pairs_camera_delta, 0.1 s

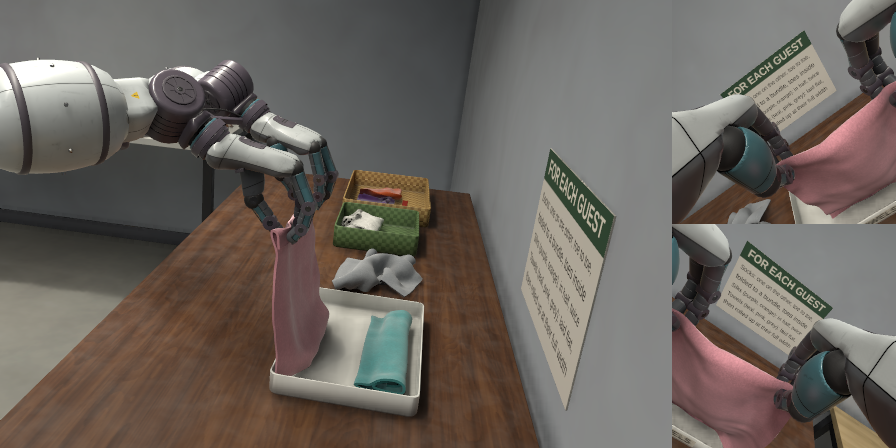R -76 9 979, 22 94 27, 97 -19 -15, 1, tips 22 47 152, 29 70 154, 6 68 154. L -48 -45 1144, 22 94 27, -95 14 28, 2, tips 22 -48 152, 30 -71 155, 6 -69 155. Base. Camera 1402, 9 -94 -33

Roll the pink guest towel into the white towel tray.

R: position x=-24 y=+3 z=+4 grip=-1 thumb thumb_x=+0 thumb_y=+9 thumb_z=-3 index index_x=+0 index_y=-8 index_z=-2 middle middle_x=+0 middle_y=-2 middle_z=-1 | L: position x=-25 y=+1 z=+5 rotation rx=-0.1 ry=-0.1 rz=+0.5 grip=-2 thumb thumb_x=+0 thumb_y=-10 thumb_z=-3 index index_x=+0 index_y=+9 index_z=-3 middle middle_x=+0 middle_y=+5 middle_z=-2 | base forward=+0 left=+0 turn_left=+0.0
